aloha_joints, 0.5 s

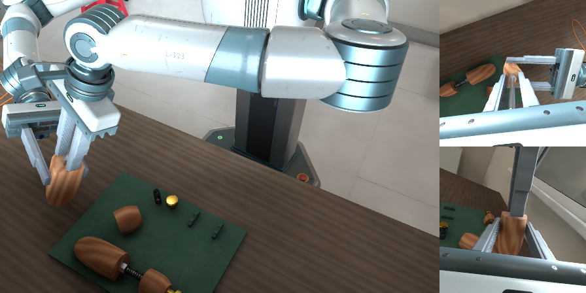R joints 66 47 -72 106 -75 17 -54, 686 -38 187, 41 89 -19, 87 -32 38, 57. L joints 107 21 -97 94 96 -66 -119, 671 -28 227, 26 -32 -91, -25 -93 25, 27. Torso joints 581. Base. Camera 893 441 748, -56 -37 -74, -56 83 1
[1.872, 0.373, -1.685, 1.647, 1.682, -1.152, -2.069, 0.21, 1.147, 0.815, -1.263, 1.853, -1.311, 0.302, -0.944, 0.44, 0.581, 0.000, 0.000, 0.000]

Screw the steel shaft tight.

[1.879, 0.373, -1.698, 1.648, 1.690, -1.139, -1.722, 0.00, 1.144, 0.814, -1.261, 1.853, -1.309, 0.301, -0.949, 0.37, 0.582, 0.000, 0.000, 0.000]
